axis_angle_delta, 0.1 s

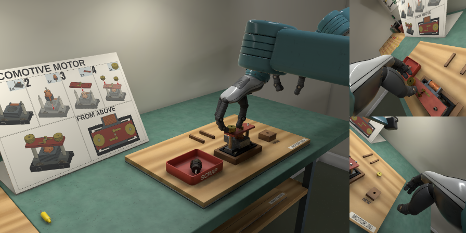R 468 -213 170, 0 0 -100, 99 -15 0, 42, tips 15 18 124, 24 76 126, 7 75 125. L 519 46 116, 0 0 -100, -39 -92 0, 34, tips 15 -22 124, 24 -71 126, 7 -71 125. Base. Camera 114 822 472, 57 -74 -36, -79 -61 1

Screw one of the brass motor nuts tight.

right position: 0.0 0.0 0.0; gripper: 4.2; thumb: 0.0 0.0 0.0; index: 0.0 0.0 0.0; middle: 0.0 0.0 0.0
left position: -0.1 0.0 -0.1; rotation: 0.01 0.01 1.00 27.0; gripper: 2.8; thumb: 0.0 -0.4 0.0; index: -0.1 0.6 -0.1; middle: 0.0 0.3 0.0
base: 0.0 0.0 0.0
